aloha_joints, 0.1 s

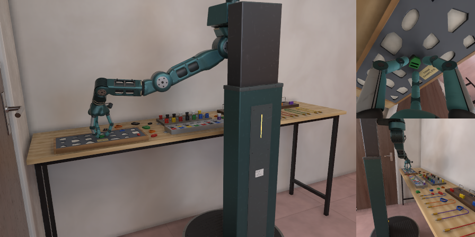R joints -74 59 36 -37 -78 -112, 305 565 43, 0 0 -100, -99 -15 0, 36, tips 0 -26 153, 23 13 153, -23 13 153. Torso joints 576. Base. Camera -1042 831 426, 87 -44 -24, -46 -89 -3
[-1.298, 1.032, 0.629, -0.639, -1.370, -1.961, 0.25, 0.000, -0.026, 0.153, 0.023, 0.013, 0.153, -0.023, 0.013, 0.153, 0.576, 0.000, 0.000, 0.000]

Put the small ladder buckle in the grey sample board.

[-1.298, 1.044, 0.575, -0.644, -1.338, -1.935, 0.25, 0.000, -0.027, 0.153, 0.023, 0.013, 0.153, -0.023, 0.013, 0.153, 0.576, 0.000, 0.000, 0.000]
